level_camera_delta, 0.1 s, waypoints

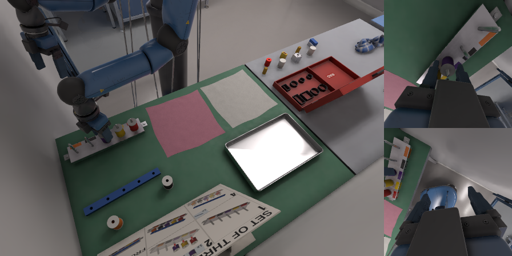R -487 508 557, -10 97 -22, -92 0 40, 94. L -305 631 365, -1 100 0, -86 -1 51, 44. Base. Camera 1530, 2 85 53, 100 -2 0

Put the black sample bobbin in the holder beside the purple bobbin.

R500500500 L508453495500501499500 B500500500
